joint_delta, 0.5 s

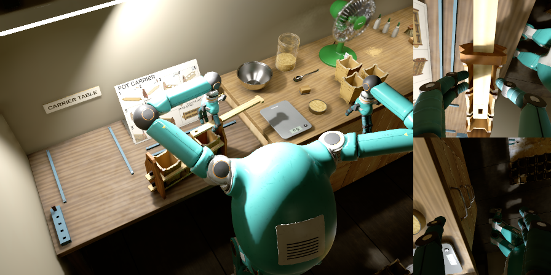R joints 109 140 -76 130 114 -92 -169, 263 -464 157, -1 0 -100, -100 -9 1, 126, tips 0 -76 146, 12 74 147, -12 74 147. L joints 149 80 -93 123 124 -94 95, 372 191 223, -3 7 -100, -91 -41 0, 48, tips 0 33 145, 12 -31 146, -12 -32 146. Torso joints 390. Base. Camera -742 448 1443, 64 -14 -75, -24 -97 -2

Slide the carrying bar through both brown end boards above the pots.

Rt500500500i500500500m500499500 L500500500500500500500487t500492500i500506500m500507500 B500500500
